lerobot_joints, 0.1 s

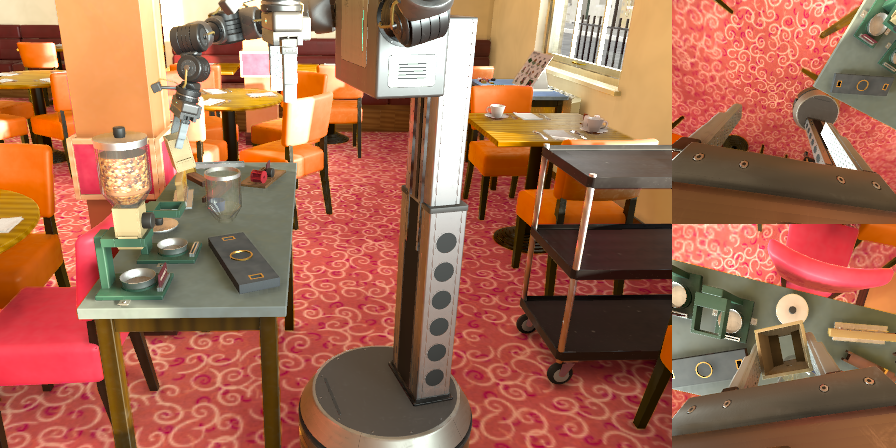R joints 81 32 -90 98 -77 -25 -41, 585 -218 269, 31 1 -95, 22 -97 6, 56. L joints -16 132 12 114 -65 33 132, 406 489 517, 0 0 -100, 0 -100 0, 110. Torso joints 913. Base. Camera 584 1456 668, -25 -89 -37, -96 27 1
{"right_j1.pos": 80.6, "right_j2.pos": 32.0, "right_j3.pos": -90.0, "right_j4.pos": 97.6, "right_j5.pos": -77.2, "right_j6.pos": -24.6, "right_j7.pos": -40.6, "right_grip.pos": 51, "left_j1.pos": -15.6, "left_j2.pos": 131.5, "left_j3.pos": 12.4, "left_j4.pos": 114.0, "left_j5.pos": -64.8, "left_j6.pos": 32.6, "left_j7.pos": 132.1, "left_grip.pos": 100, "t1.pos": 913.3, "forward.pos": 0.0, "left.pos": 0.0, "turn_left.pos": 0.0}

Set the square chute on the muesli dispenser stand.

{"right_j1.pos": 85.5, "right_j2.pos": 19.8, "right_j3.pos": -99.2, "right_j4.pos": 89.5, "right_j5.pos": -76.0, "right_j6.pos": -22.5, "right_j7.pos": -26.2, "right_grip.pos": 41, "left_j1.pos": -16.1, "left_j2.pos": 131.0, "left_j3.pos": 12.3, "left_j4.pos": 114.5, "left_j5.pos": -64.4, "left_j6.pos": 31.7, "left_j7.pos": 132.4, "left_grip.pos": 100, "t1.pos": 919.2, "forward.pos": 0.0, "left.pos": 0.0, "turn_left.pos": 0.0}
